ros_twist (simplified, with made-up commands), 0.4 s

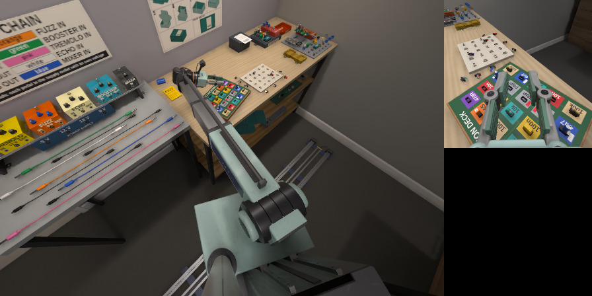R 785 -53 157, -9 -96 -26, -100 9 0, 29. Base. Camera 19 152 790, 47 -13 -87, -27 -96 0

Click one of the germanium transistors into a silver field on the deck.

twist: {linear: {x: 0.026, y: -0.026, z: 0.003}, angular: {x: 0.48, y: -0.11, z: -0.41}}
gripper: {position: 0.029}
cmd_vel: {linear: {x: 0.000, y: 0.000}, angular: {z: 0.000}}
